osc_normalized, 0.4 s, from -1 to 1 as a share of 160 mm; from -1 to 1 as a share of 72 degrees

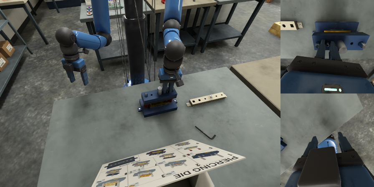R 431 -418 151, 18 -10 -98, -50 -87 0, 70. L 590 17 130, 1 0 -100, -17 -99 0, 18. Base. Camera 996 -209 645, -62 13 -77, 24 97 -3

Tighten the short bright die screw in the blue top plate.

[0.000, 0.000, 0.000, 0.000, 0.000, 0.000, -0.49, 0.000, 0.000, 0.000, 0.000, 0.000, 0.000, 0.43, 0.000, 0.000, 0.000]
